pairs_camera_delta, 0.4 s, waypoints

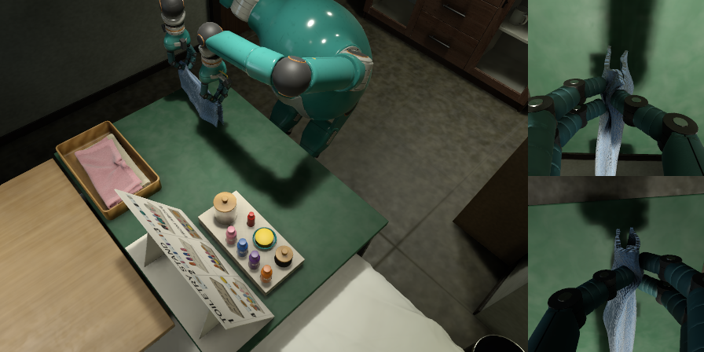R -286 -374 1370, -5 58 81, 75 -51 42, 2, tips 0 8 141, 12 27 146, -12 26 146. L -161 -251 1286, -6 58 81, -76 50 -41, 2, tips 0 3 144, 12 -16 146, -12 -16 146. Base. Camera 1057, 5 -58 -81

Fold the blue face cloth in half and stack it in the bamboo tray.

R: position x=-7 y=-7 z=-26 rotation rx=-0.2 ry=+0.4 rz=-0.3 grip=-2 thumb thumb_x=+0 thumb_y=+9 thumb_z=-6 index index_x=+0 index_y=-12 index_z=-4 middle middle_x=+0 middle_y=-12 middle_z=-3 | L: position x=-6 y=-7 z=-26 rotation rx=-0.1 ry=+0.0 rz=+0.0 grip=-2 thumb thumb_x=+0 thumb_y=-16 thumb_z=-9 index index_x=+0 index_y=+15 index_z=-6 middle middle_x=+0 middle_y=+15 middle_z=-6
